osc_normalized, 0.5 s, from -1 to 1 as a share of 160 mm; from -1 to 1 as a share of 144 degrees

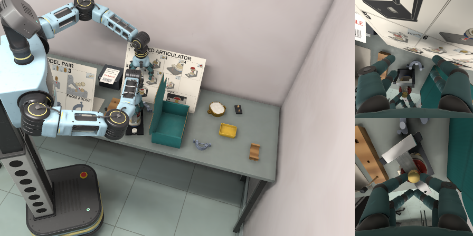R 449 6 936, -6 -6 -100, 76 -65 0, 19, tips 18 -17 131, 19 18 131, -19 7 127, -19 -7 127. L 535 192 991, 1 -1 -100, 98 -20 1, 72, tips 19 44 131, 19 -45 131, -19 -45 131, -19 44 131. Base. Camera 264 -1050 2193, 24 59 -77, 96 -28 8

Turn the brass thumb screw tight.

[-0.029, 0.086, -0.007, -0.001, 0.000, -0.336, 0.93, 0.000, 0.000, 0.000, -0.006, -0.005, -0.005, 0.000, 0.000, 0.000, 0.000, 0.006, -0.001, 0.000, 0.000, 0.000, 0.000, 0.000, 0.000, -0.29, 0.000, 0.000, 0.000, 0.000, 0.000, 0.000, 0.000, 0.000, 0.000, 0.000, 0.000, 0.000, 0.000, 0.000, 0.000]
